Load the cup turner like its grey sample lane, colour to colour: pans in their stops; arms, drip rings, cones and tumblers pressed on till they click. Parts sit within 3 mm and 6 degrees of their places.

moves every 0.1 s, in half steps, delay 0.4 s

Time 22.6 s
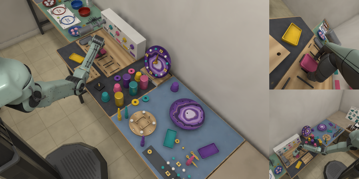C556 R435798539521596517440499580034t520520649i520591650m508553576r487551567e418751427

Rt501508499i500492499
R500504500t500499500i500499500
Ri500501500
hold
Rt501500500i500501500
Rt500499500i500501500
Rt500495500i500505500m500500501r500500501
Rt500493500i500508500m500499506r500498506
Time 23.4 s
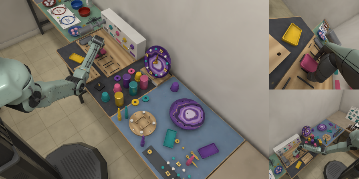C556 R435798539521596517439499580036t519518649i519592650m508553576r487551567e418751427

Rt500495500i500509500m500498509
Ri501504500m500499509r500499507
Rt501498500i500499500m500500507r500499507
Rm500501504
R500488500t501500500m500501503r500500504
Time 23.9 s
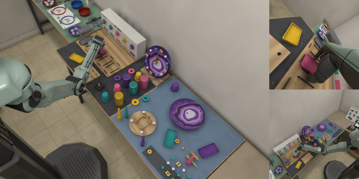C556 R435798539521596517440500580045t519512649i519601650m508552582r487549572e418751427

R500470500t500507500i500495500m500501500r500500501
R509460494500504500500t500501500i500499500m500500501r500500501
R524460485497508498500i500501500
R544464471494516495500
